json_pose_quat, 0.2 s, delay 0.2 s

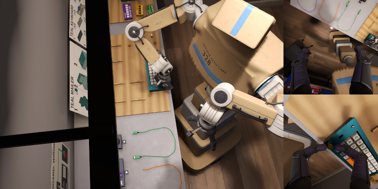R 220 -219 45, -1 -1 -100, 30 -95 1, 20, tips 0 -18 130, 0 18 131. L 353 208 472, 0 0 -100, 0 -100 0, 126, tips 0 75 146, 0 -74 147. Base. Camera 721 395 1633, -21 -37 -91, -83 56 -3
{"right": {"position": [0.220, -0.219, 0.045], "rotation": [0.005, 0.988, 0.152, -0.004], "gripper": 0.020, "thumb": [0.000, -0.018, 0.130], "index": [0.000, 0.018, 0.131]}, "left": {"position": [0.353, 0.208, 0.472], "rotation": [0.000, 1.000, 0.000, -0.001], "gripper": 0.126, "thumb": [0.000, 0.075, 0.146], "index": [0.000, -0.074, 0.147]}, "base": [0.000, 0.000, 0.000]}

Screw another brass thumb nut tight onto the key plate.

{"right": {"position": [0.221, -0.218, 0.045], "rotation": [0.004, 0.816, 0.578, -0.006], "index": [0.000, 0.017, 0.131]}}
